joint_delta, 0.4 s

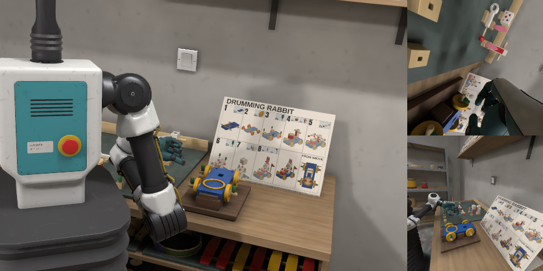R joints -14 17 126 -47 -90 -17, 272 -456 115, -34 -87 -36, 94 -28 -20, 8, tips 18 30 106, 18 63 107, 6 43 74, -10 40 66, -22 39 59. Torso joints 343. Base. Camera -1039 92 690, 86 -40 -32, -39 -92 9

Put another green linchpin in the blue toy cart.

R640559493759402416501t500500499i500499500m500500500r500500500l500500500 B500500500
